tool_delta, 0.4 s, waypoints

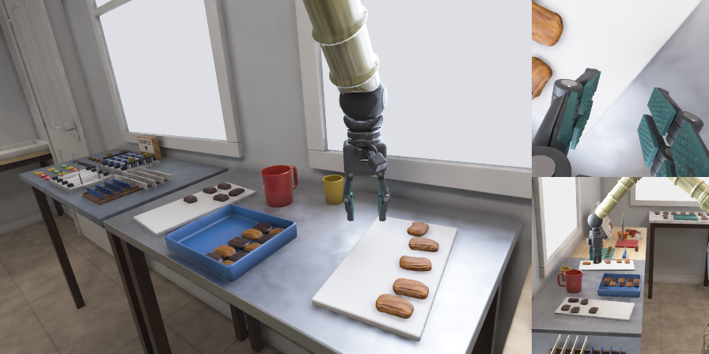R 175 316 651, 0 100 1, -97 0 25, 50. Base. Camera 391, -4 32 95, 99 12 0

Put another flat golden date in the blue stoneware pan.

R486400516500500549499 B500500500
